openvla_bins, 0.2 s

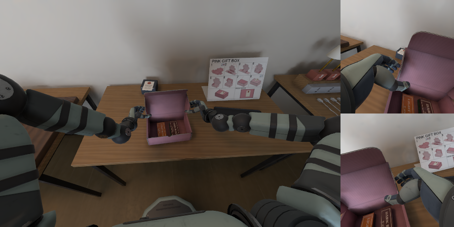R 98 -33 631, -79 3 62, 43 -68 59, 47, tips 12 9 105, 18 69 105, 3 69 105, -11 69 102. L -124 -9 616, 66 -11 74, 65 58 -49, 46, tips 13 -10 105, 18 -67 106, 3 -70 105, -10 -69 102. Base. Camera 1454, 0 -65 -76

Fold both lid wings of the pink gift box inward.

157 124 130 130 118 116 71 128 137 126 127 123 127 128 125 127 128 124 128 98 130 126 129 137 140 65 128 118 126 128 134 126 128 132 127 128 133 128 128 128 128
